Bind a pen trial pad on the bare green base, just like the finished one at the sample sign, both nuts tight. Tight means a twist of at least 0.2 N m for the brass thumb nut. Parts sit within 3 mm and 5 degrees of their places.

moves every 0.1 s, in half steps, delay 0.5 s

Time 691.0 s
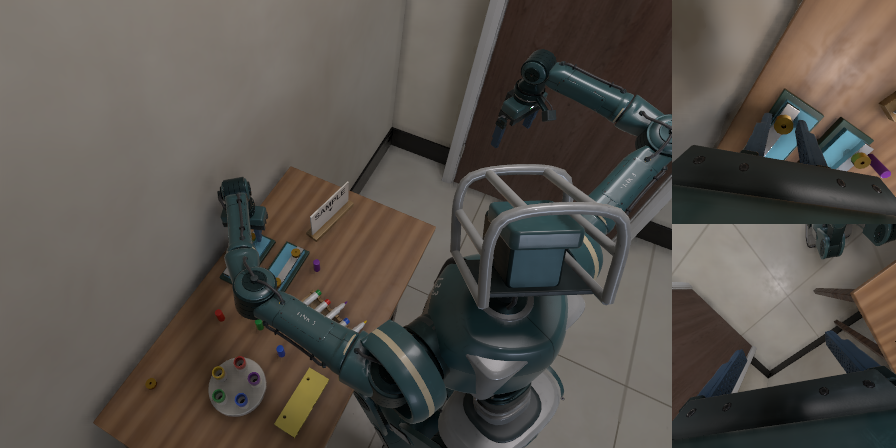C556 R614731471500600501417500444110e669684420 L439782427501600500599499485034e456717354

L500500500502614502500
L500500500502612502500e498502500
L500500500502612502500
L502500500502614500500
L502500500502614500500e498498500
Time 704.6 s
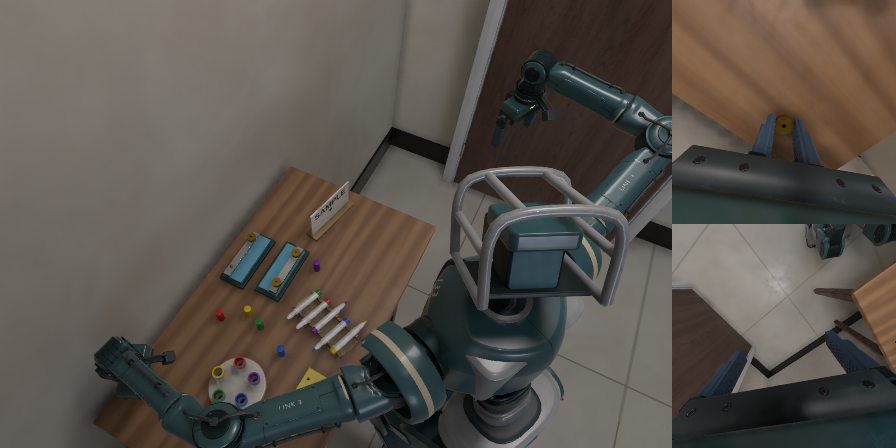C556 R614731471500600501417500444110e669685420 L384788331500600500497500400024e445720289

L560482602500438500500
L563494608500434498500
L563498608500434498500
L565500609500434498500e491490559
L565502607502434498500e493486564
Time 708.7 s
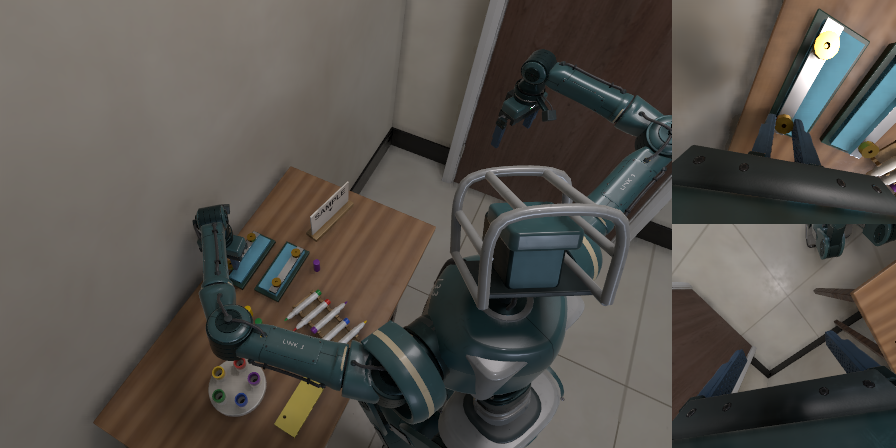C556 R614731471500600501417500444110e669685420 L426780405500600499595500470024e446715333

L500502500500608500500
L500502500500608500500e502500502
L500502500500608500500
L500502502500608500500
Re500502500 L500502500500610500500e502500502
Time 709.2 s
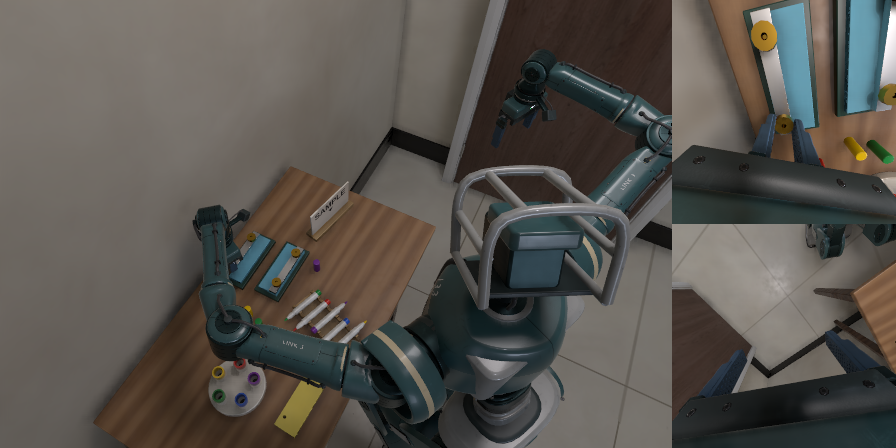C556 R614731471500600501417500444110e669685420 L426780405500600500541500409024e446716333

L500502500500610500500
L500502500500610500500
L500502500500608500500
L500502500500608502500e501498504
L500502500500610502500
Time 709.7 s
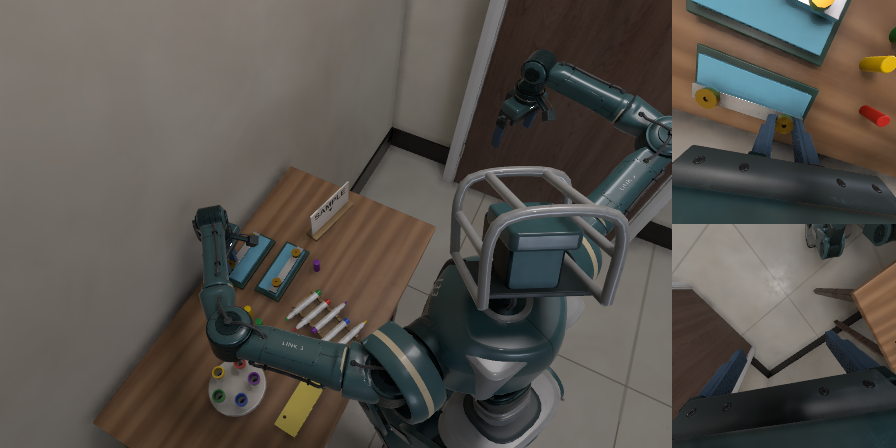C556 R614731471500600501417500444110e669685420 L426780405500600500444500417024e446717333

L500502500500608500500
L500502500500608500500
L500502500500608502500e502500500
L500502500500610502500
L500502500500602500500
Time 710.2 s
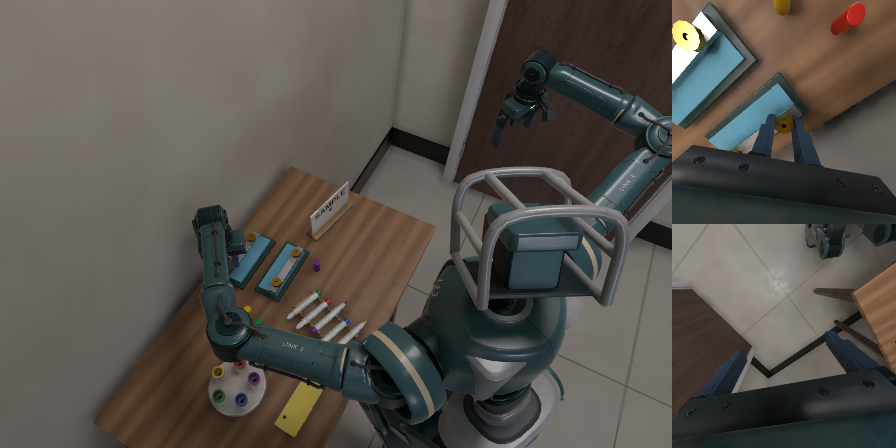C556 R614731471500600501417500444110e669685420 L426780405500600499400500506024e446717333

L500502500500564500500
hold
hold
hold
L500502500500452500510e498494498
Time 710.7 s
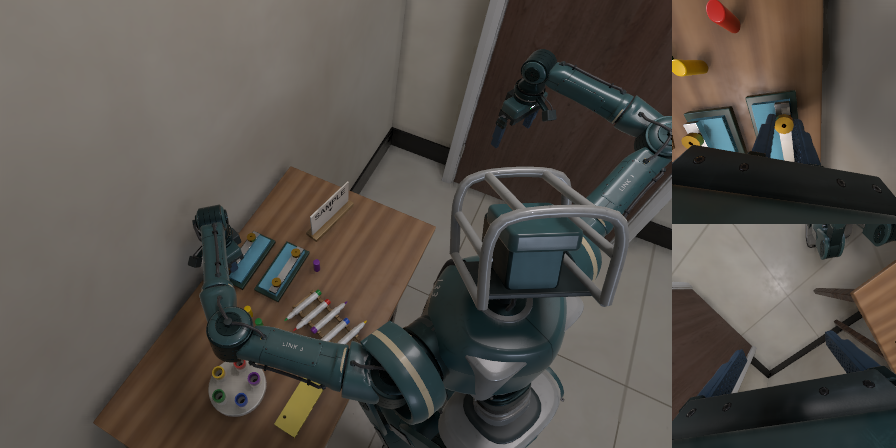C556 R614731471500600501417500444110e669685420 L426781405500600499453501588024e446718333

L500502500500406500500
L500502500500388500500
L500500500500386500500e498496498
L500498500500386500500
L500498500500388500500
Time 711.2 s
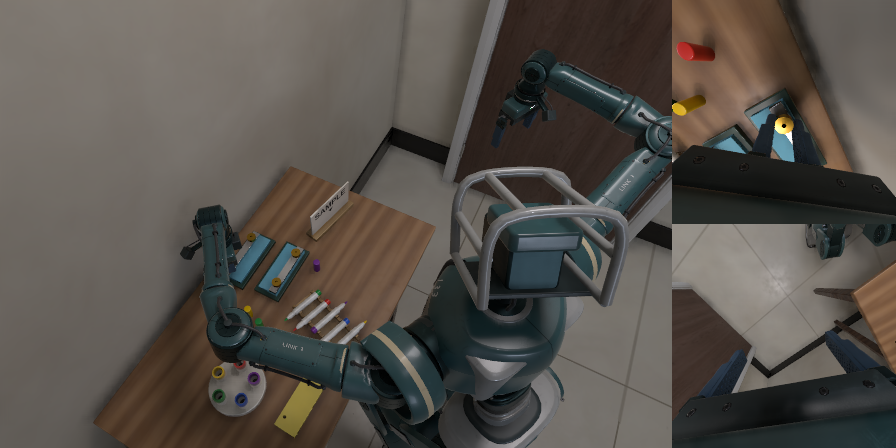C556 R614731471500600501417500444110e669685420 L426781405500600499466501594024e446718333

Re498500500 L500500500500386500500e500496500
L498500500500386500500
L500498500500386500500
L500498500500388500500e502494500
L500500500500388500500
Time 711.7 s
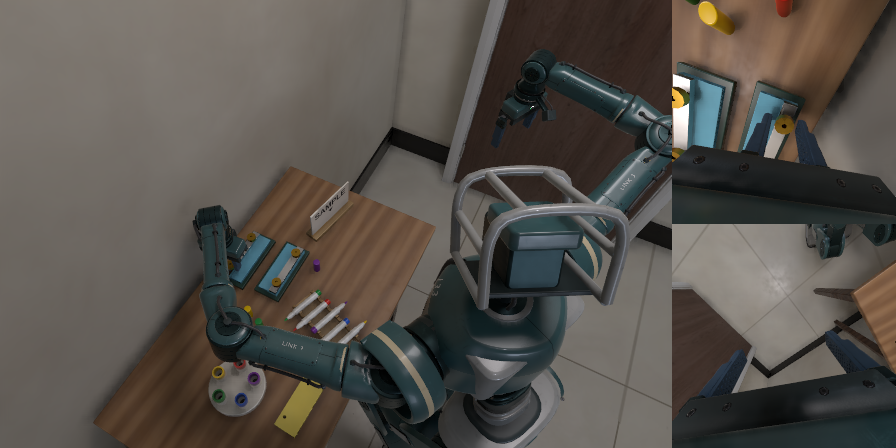C556 R614731471500600501417500444110e669685420 L427781405500600499401500517034e446718333

L500500500500388500500
L500500500500386500500
Re500500500 L500500500500386500500e500494500
L500500500500388500500
L500500500500388500500
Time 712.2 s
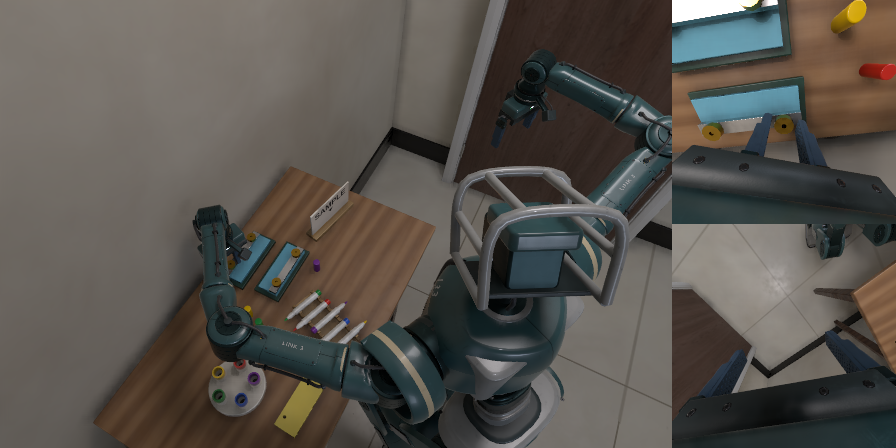C556 R614731471500600501417500444110e669685420 L426781405500600499438499422034e446716333

L500500500502386500500e498498498
L500500500502386500500
Re498498500 L500500500500388500500e500494500
L500502500500396500500
L500498502500434500500
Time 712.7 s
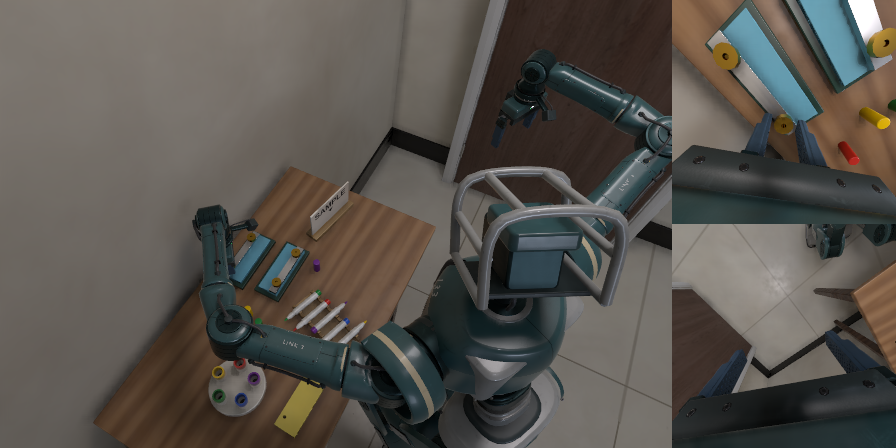C556 R614731471500600501417500444110e669685420 L426781405500600499538499408034e446716334

L500498500
L500500500500496500500
hold
hold
L500500500500548500479
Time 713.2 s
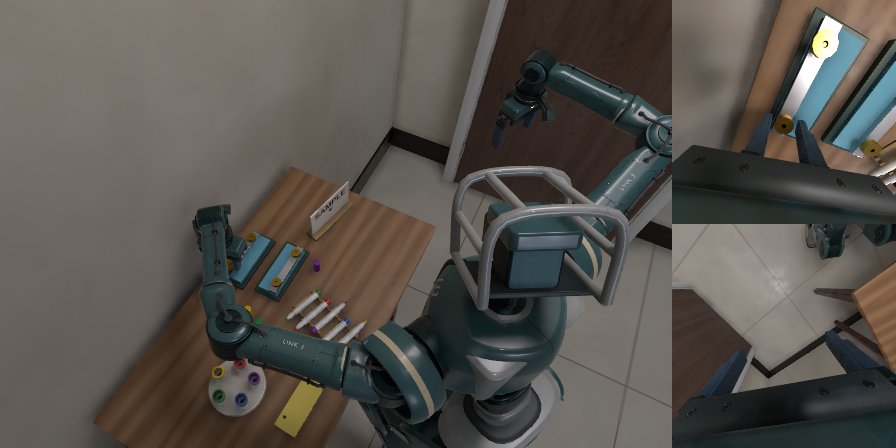C556 R614731471500600501417500444110e669685420 L426781405500600500598500483034e446716333

L500500500500596500500e500502498
L500500500500612500500
L500500500500614500500e500500498
L500500500500614500500
L500500500500612500500
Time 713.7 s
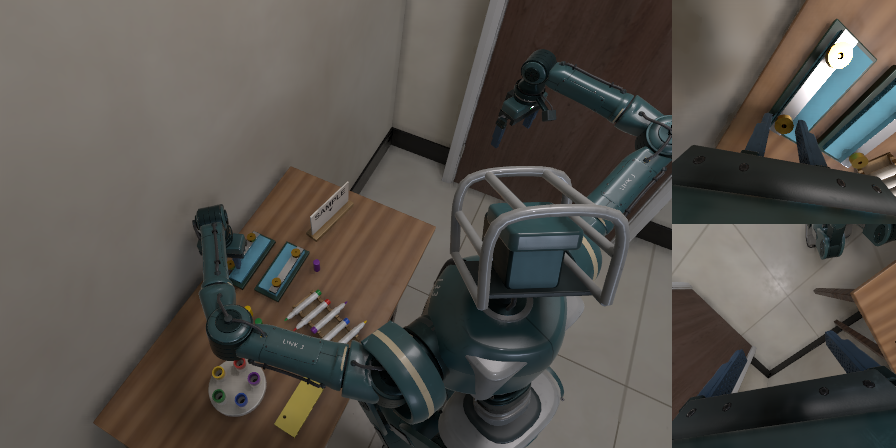C556 R614731471500600501417500444110e669685420 L426780405500600500596500473033e446716333

L500500500500612500500e502498502
L500500500500614500500
L500500500500614500500
L500500500500612500500
L500500500500614500500e500500498
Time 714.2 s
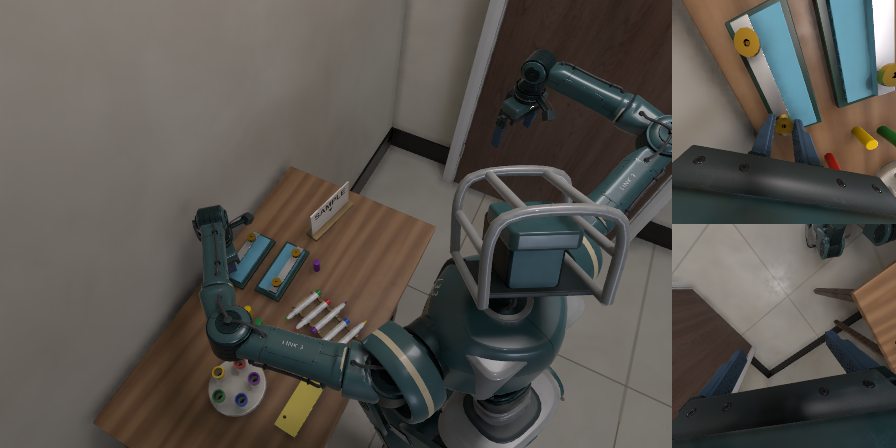C556 R614731471500600501417500444110e669684420 L426781405500600499523499403024e446717333

L500500500500610500500
L500500500500582500500
L500500500500552500500
L500500500500540500500
L500500500500538500500
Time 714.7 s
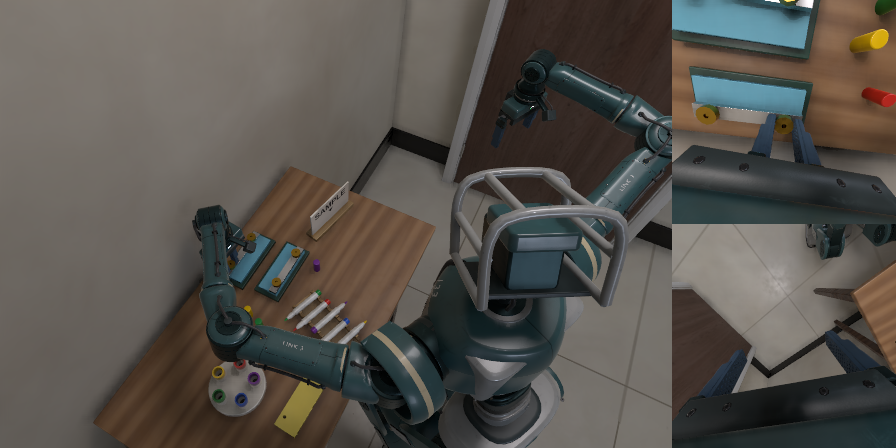C556 R614731471500600501417500444110e669685419 L426781405500600499419500441024e446717333

Re498500500 L500500500500538500500e500494500
L500500500500542500500
L500500500500568500500
L500500500500596500500
L500500500500610500500e498502498
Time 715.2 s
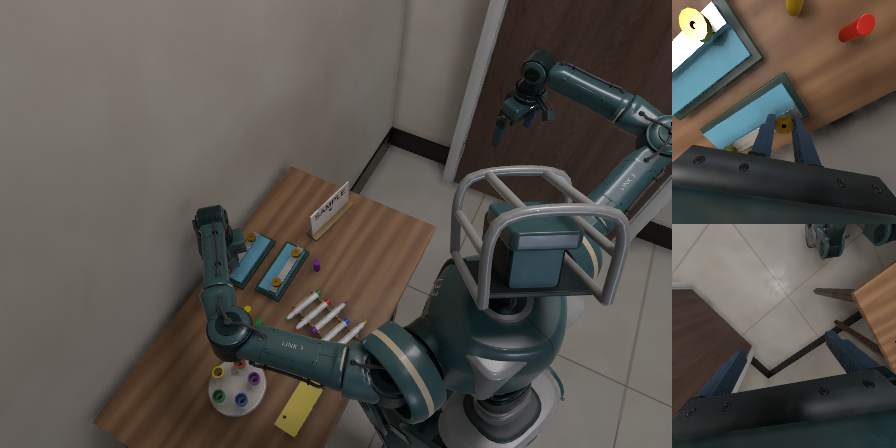C556 R614731471500600501417500444110e669684420 L426781405500600499402500482024e446718333

L500500500500614500500
L500500500500614500500e498498498
L500500500500606500500
L500500500500566500500
hold
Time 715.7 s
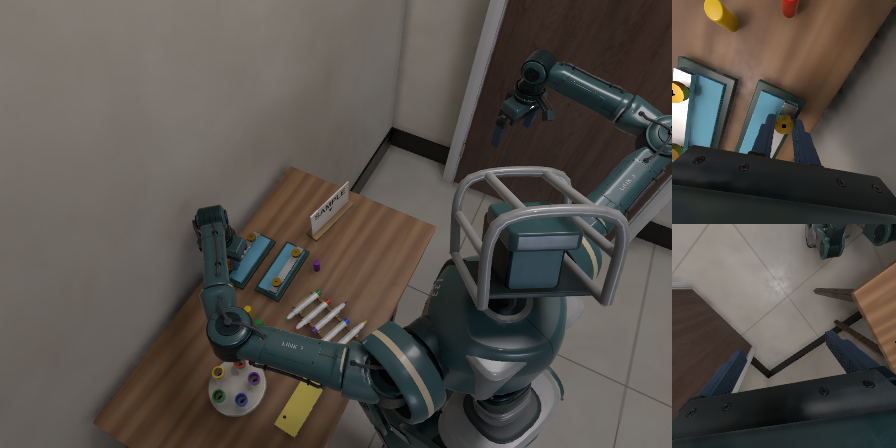C556 R614731471500600501417500444110e669684419 L426781405500600499415500552024e446718333

L500500500500504500500
hold
hold
L500500500500452500510
L500500500500404500500e498496498
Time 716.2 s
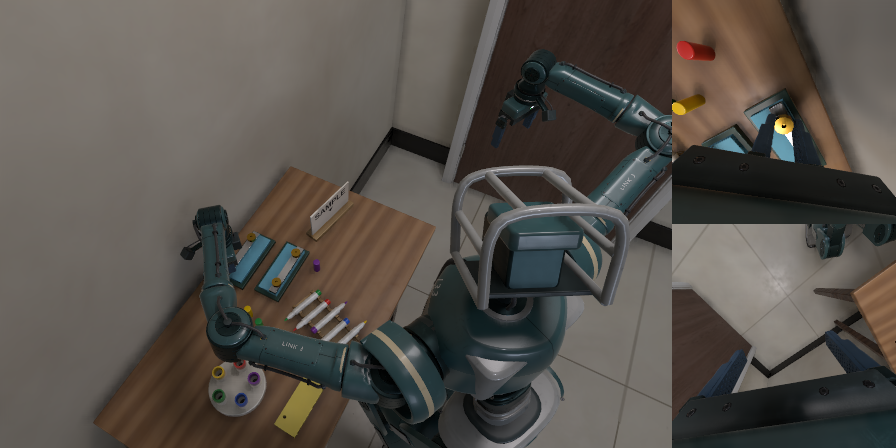C556 R614731471500600501417500444110e669684419 L426781405500600499470501595024e446718333

L500500500500388500500
L500500500500388500500
L500502500500386500500e498498498
L500500500500386500500
L500498500500386500500
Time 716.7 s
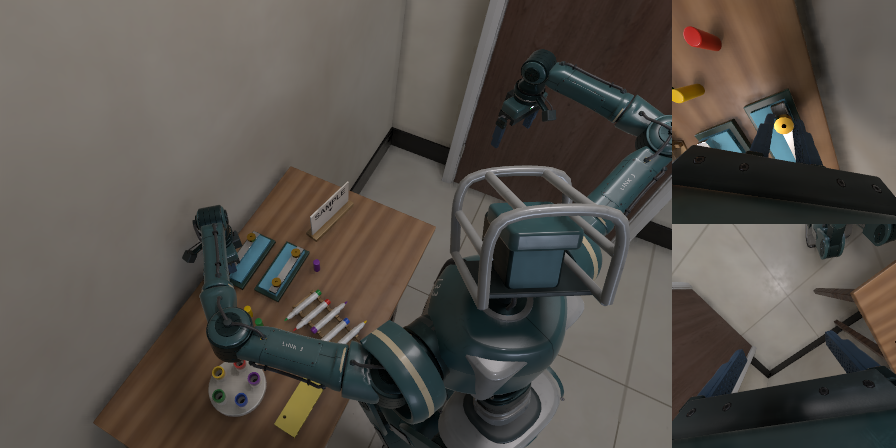C556 R614731471500600501417500444110e669684419 L426781405500600499439501579034e446718333

Re498500500 L500500500500388500500e500494500
L500500500500388500500
L500500500500388500500
Re500502500 L500500500500386500500e500496500
L500500500500386500500
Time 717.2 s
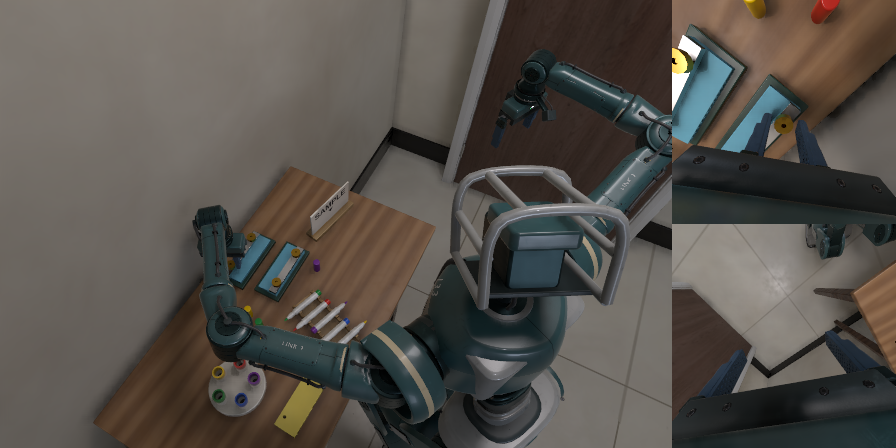C556 R614731471500600501417500444110e669684420 L426781405500600499401500485034e446718333

L500498500500388500500
L500500500500388500500
Re500500500 L500502500500386500500e500494498
L500502500500386500500
L500498500502386500500
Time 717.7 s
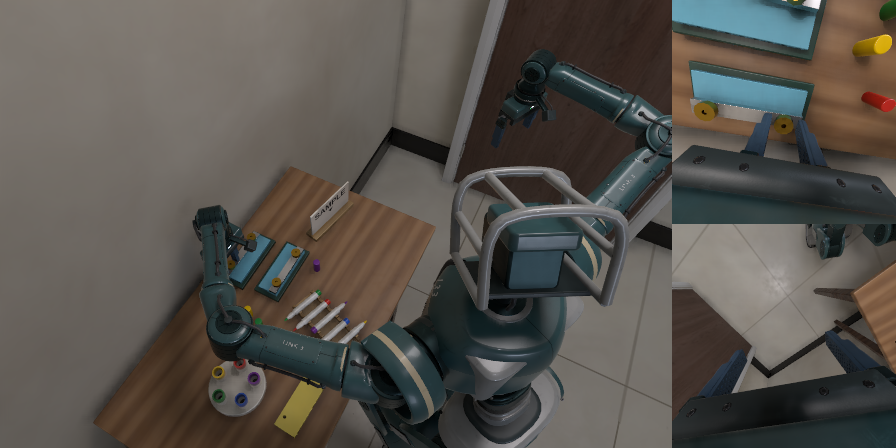C556 R614731471500600501417500444110e669685419 L426781405500600499466499406034e446716334

L500500500502386500500
L500500500500386500500e500496498
Re502504502 L500500500500396500500
L500500500500436500500
L500502500500476500500
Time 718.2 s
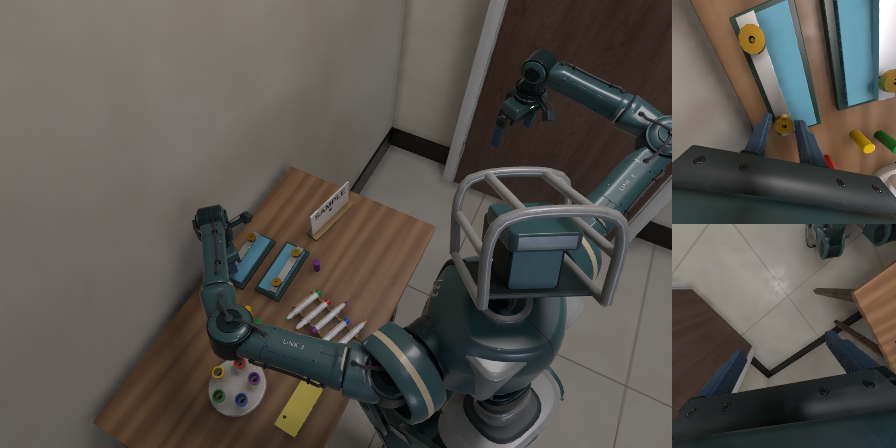C556 R614731471500600501417500444110e669685419 L426781405500600500574500432034e446716333

hold
hold
L500500500500550500479e500496500
L500500500500596500500
L500500500500612500500
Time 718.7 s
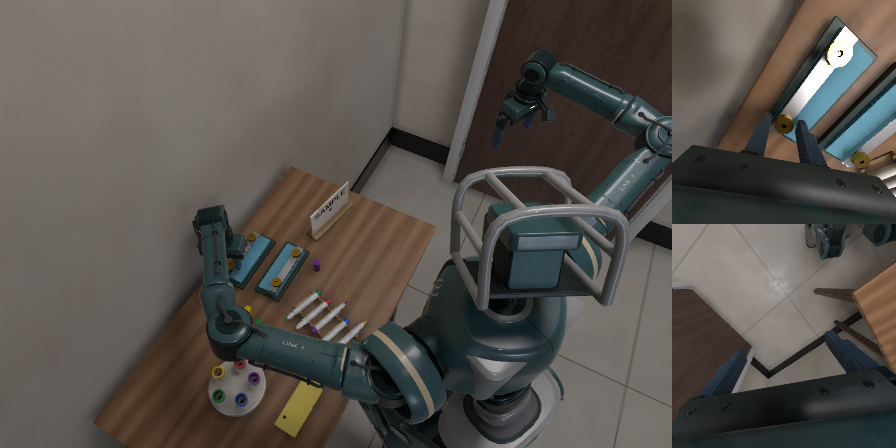C556 R614731471500600501417500444110e669685420 L426781405500600499599500488034e446716333

L500502500500612500500e502500502
L500502500500612500500
L500502500500614500500
L500502500500614500500e500502498
L500502500500614502500
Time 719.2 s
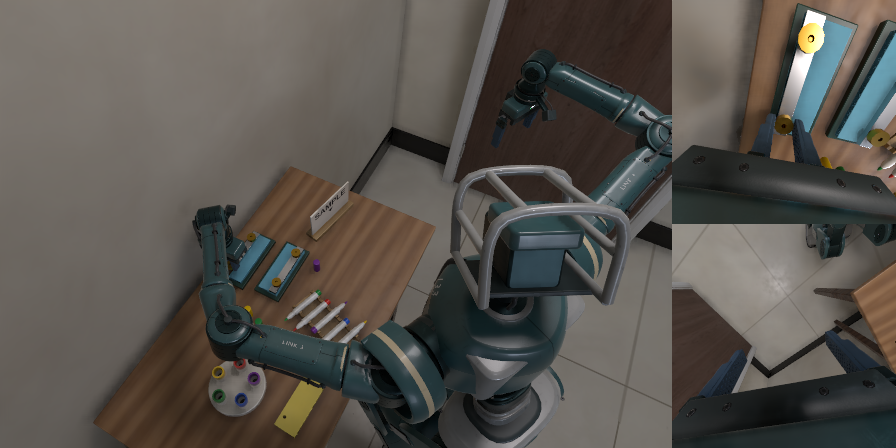C556 R614731471500600501417500444110e669685420 L426781405500600500577500436024e446716333

L500502500500614502500
L500502500500614500500e502500500
L500502500498614500500
L500502500500614500500
L500502500500612500500
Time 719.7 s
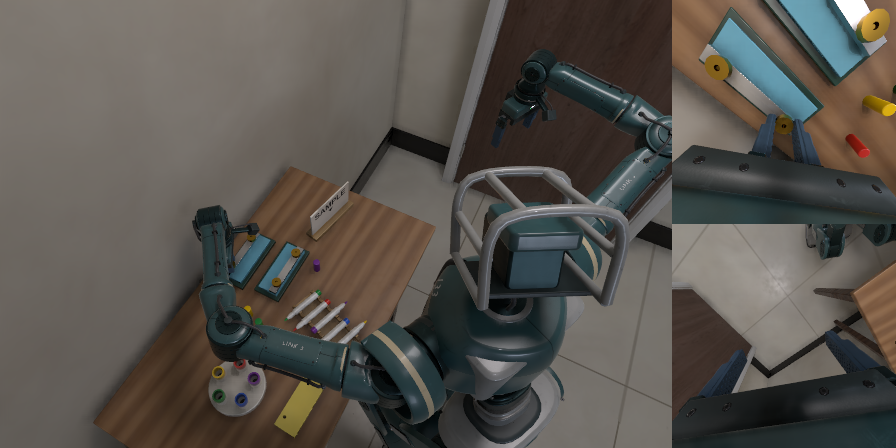C556 R614731471500600501417500444110e669685420 L426781405500600499481499402024e446717333

Re498500500 L500502500500612500500e500498500
L500502500500614500500
L500502500500614502500
L500502500500612500500
L500502500500614500500e500498500
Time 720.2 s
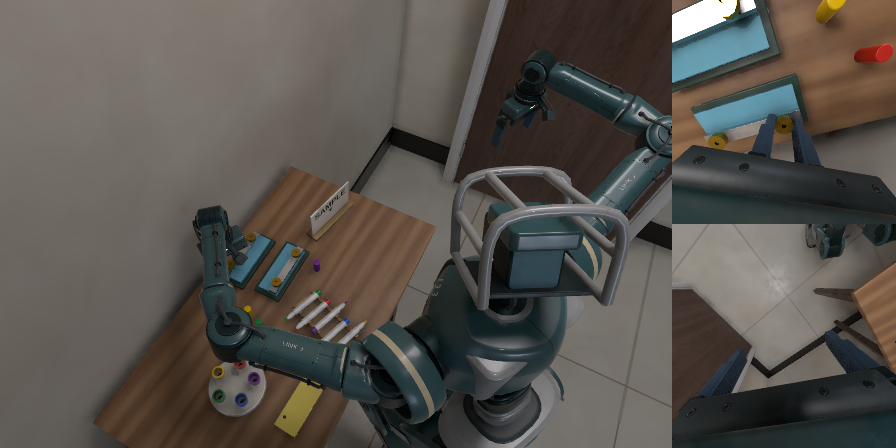C556 R614731471500600501417500444110e669685420 L426781405500600500405500469024e446718333

L500502500500614502500
L500502500500606502500
L500502500500566500500
hold
L500502500500504500500
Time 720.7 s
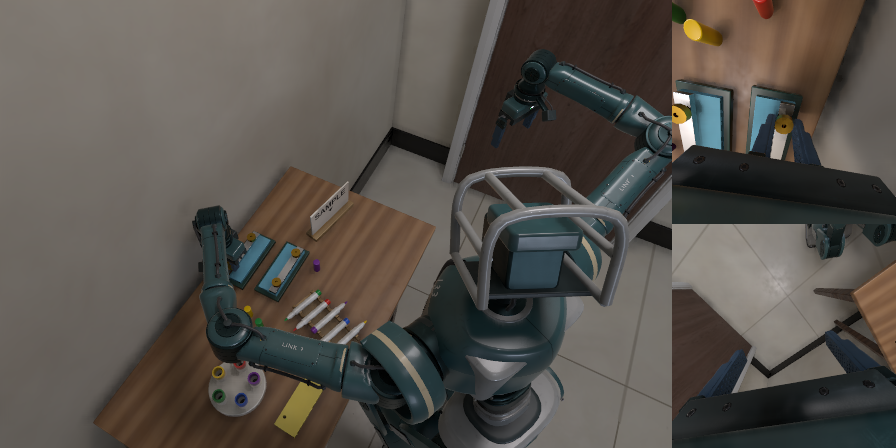C556 R614731471500600501417500444110e669685420 L426781405500600500427500569024e446718333

hold
hold
L500502500500452500510e498496498
L500502500500404500500
L500500500500386500500
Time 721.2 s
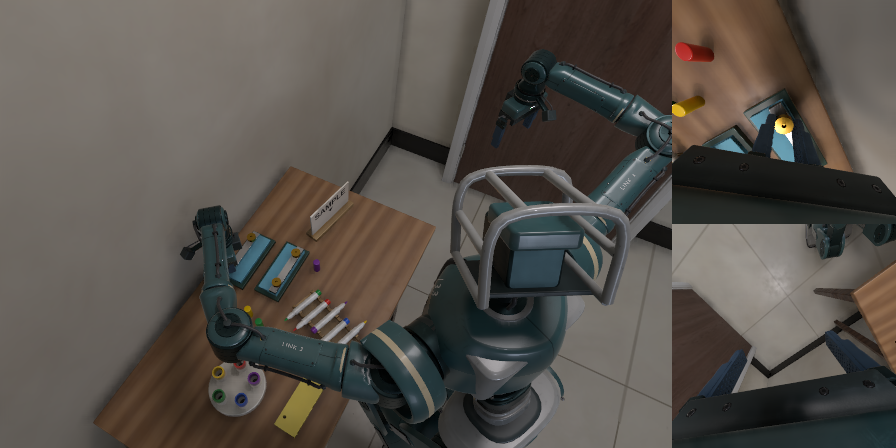C556 R614731471500600501417500444110e669685420 L426781405500600500471500596024e446718333

L500498500500386500500e500496500
L500500500500386500500
Re498500500 L500500500500386500500e500494500
L500500500500386500500
L500498500502386500500
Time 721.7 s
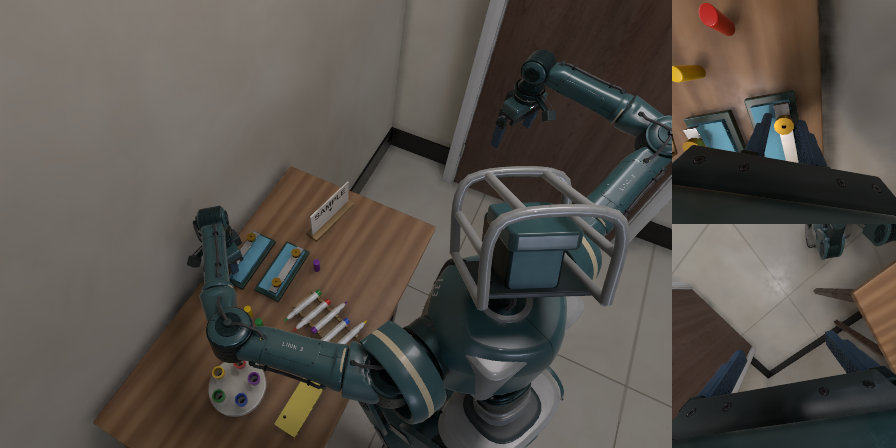C556 R614731471500600501417500444110e669685420 L426781405500600499418500557034e446718333

L500498500502386500500e500496500
L500500500500386498500
L500500502500388498500
L500502500500388500500e502496502
L500500500500386500500
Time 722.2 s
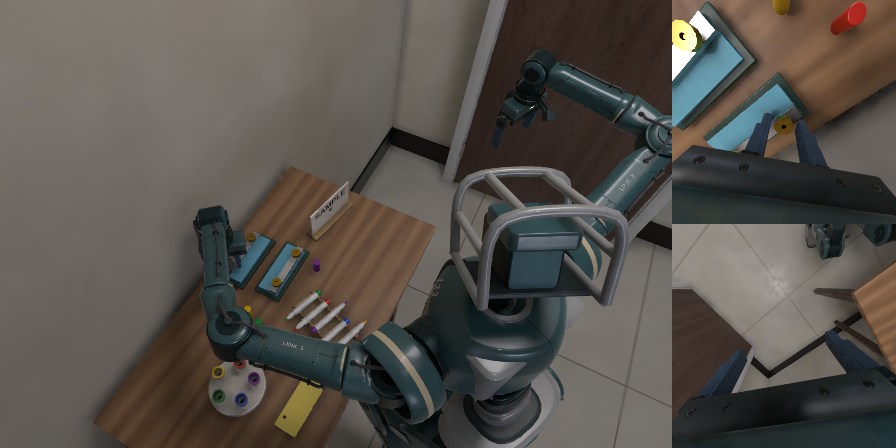C556 R614731471500600501417500444110e669685419 L426781405499600499406499465034e446717333

L500498500500386500500
L500500500500388500500
L500500500500388500500e500496498
L500500500500386500500
Re500498500 L500502500500386500500e500494498
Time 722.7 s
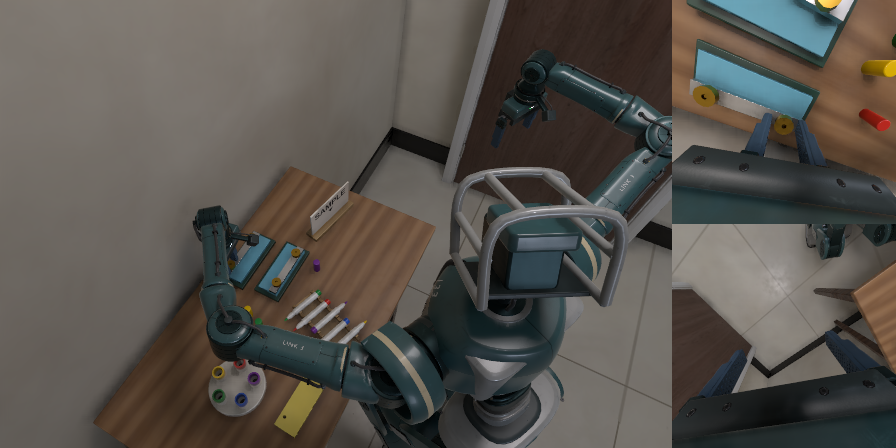C556 R614731471500600501417500444110e669685419 L426781405500600499487499401034e446717333

L500502500500386500500
L502498500502394500500
L502500500500434500500
L500500500500478500500
L500500500
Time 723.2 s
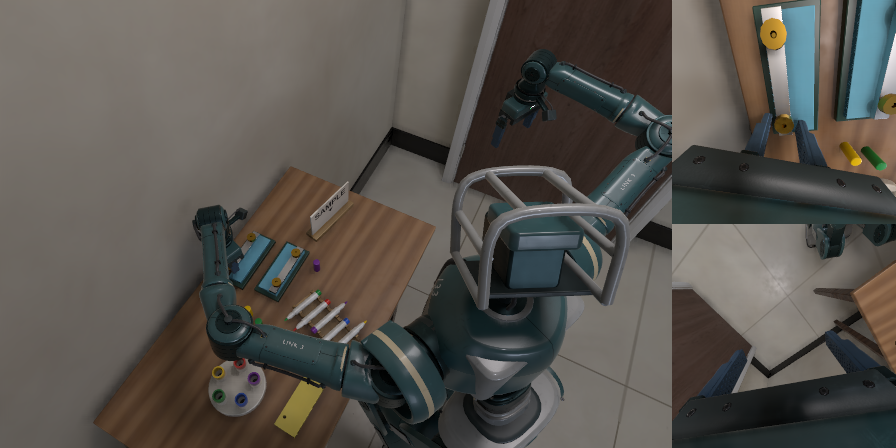C556 R614731471500600501417500444110e669684419 L426781405500600499581499441034e446716334

hold
hold
hold
L500500500500548500479e500498500
L500500500500594500500
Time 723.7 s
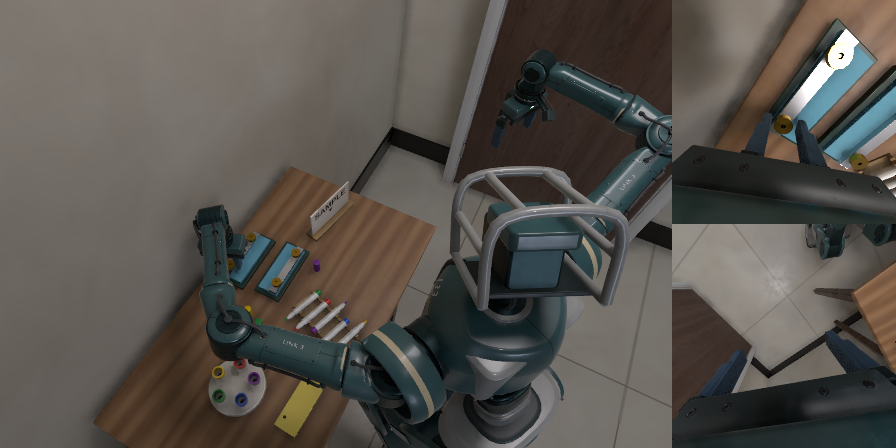C556 R614731471500600501417500444110e669684419 L427781405500600500599500487034e446716333

L500500500500612500500
L500502500500614500500e502498502
L500502500500614500500
L500502500500614500500
L500500500500614500500
L500500500500614502500e500498500
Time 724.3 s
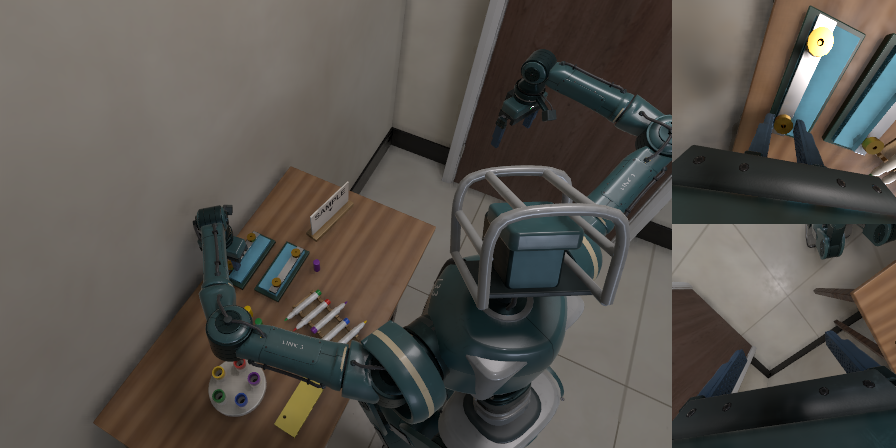C556 R614731471500600501417500444110e669684419 L426781405500600500584500445025e446717333

L500500500500612502500
L500500500500614500500
L500500500500612500500
Re500500500 L500500500500612500500e500498500
L500500500500614500500
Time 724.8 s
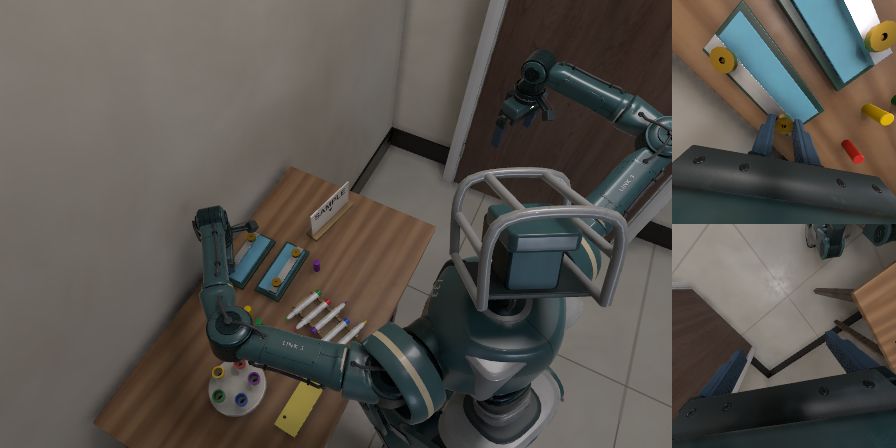C556 R614731471500600501417500444110e669685419 L426781405500600500481500402024e446717333

L500500500500614502500
L500500500500614502500e500502500
L500500500500614502500
L500500500500614502500
Re500500498 L500500500500612502500e500496500
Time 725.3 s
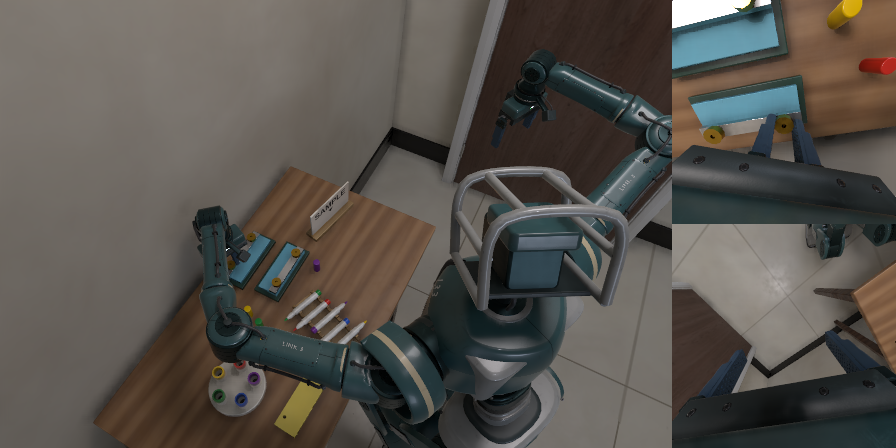C556 R614731471500600501417500444110e669685419 L426781405500600500409500459024e446717333

L500500500500612502500
L500500500500606502500
L500500500500566500500
L500500500500524500500
hold
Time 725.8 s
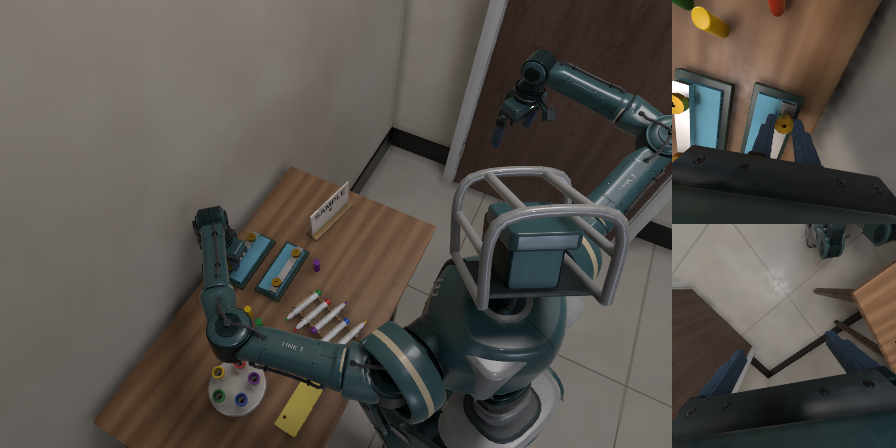C556 R614731471500600501417500444110e669684419 L426781405500600500427500568024e446718333

hold
L500500500500452500510
L500500500500404500500e498494498
Re502506502 L500500500500388500500
L500500500500388500500
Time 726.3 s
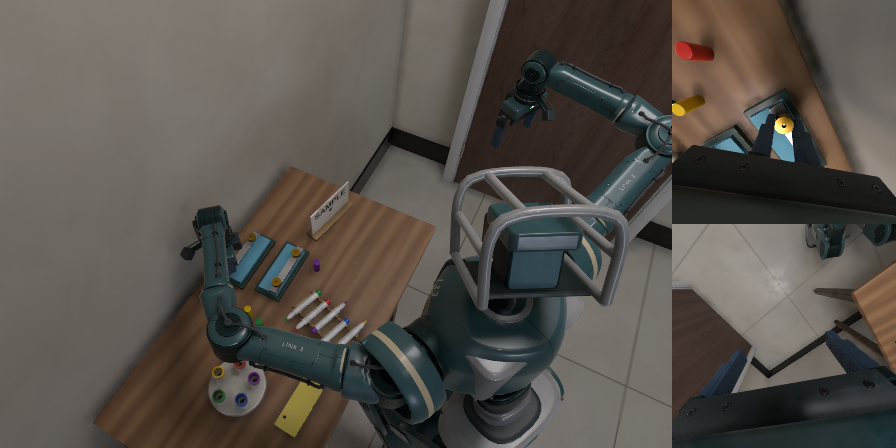C556 R614731471500600501417500444110e669684419 L426781405500600499470501595024e446718333

L500500500500388500500e500498500
L500500500500386500500
L500500498500386500500
Re498500500 L500502498500388500500e500496500
L500500500500388500500
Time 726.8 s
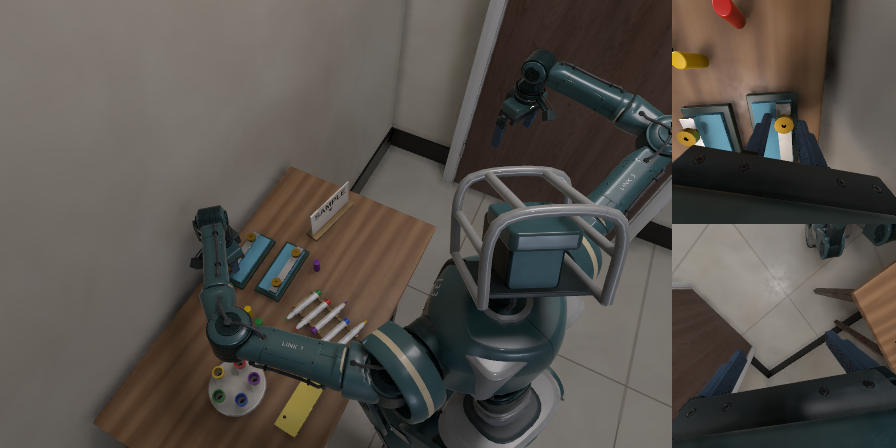C556 R614731471500600501417500444110e669685420 L426781405500600499417500556034e446718333

L500498502500386500500
L500498500500386500500e502496500
L500500500500386500500
L500500500502388500500
L500500500502388500500e500496500
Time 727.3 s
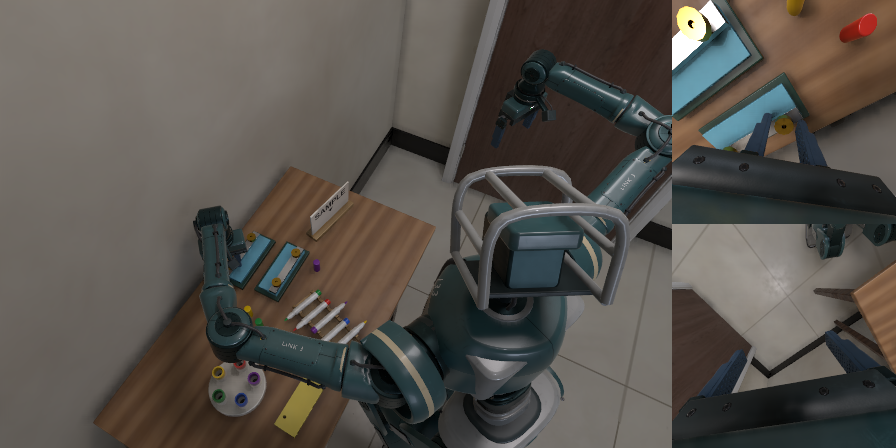C556 R614731471500600501417500444110e669685420 L426781405499600499411499455034e446717333

L500500500500386498500
L500500500500386498500
L500500500500388500500e500496500
L500500500500388500500
L502500500500388500500
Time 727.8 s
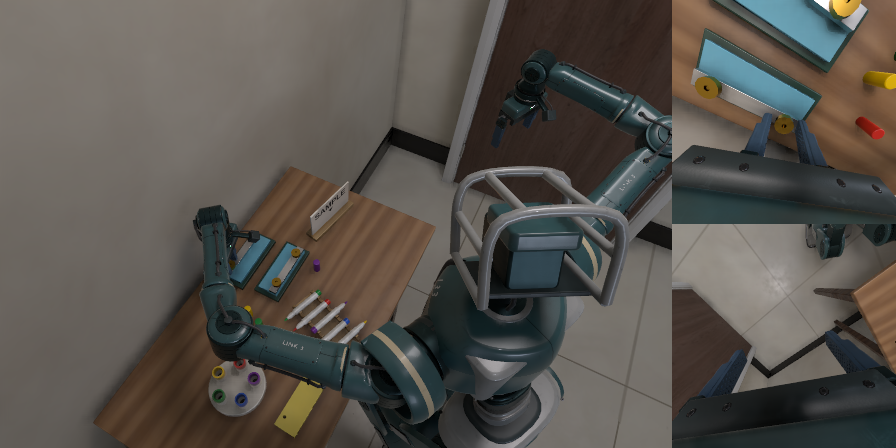C556 R614731471500600501417500444110e669685419 L426781405500600499497499400034e446716333

L500502500500394500500e500498498
L500500500500434500500
L500500500500476500500
L500500500
hold
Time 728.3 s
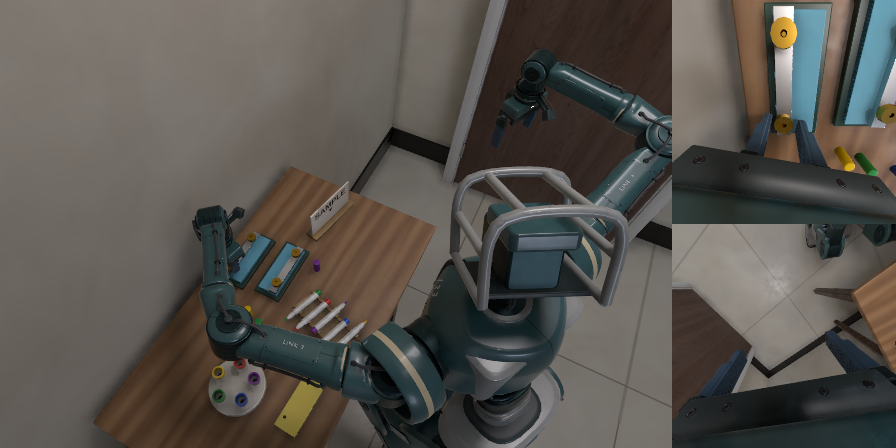C556 R614731471500600501417500444110e669685420 L427781405500600499586499449034e446716333

L500500500500508500479
L500500500500548500500
L500500500500590500500
Re500502500 L500500500500610500500e500498500
L500500500500614500500
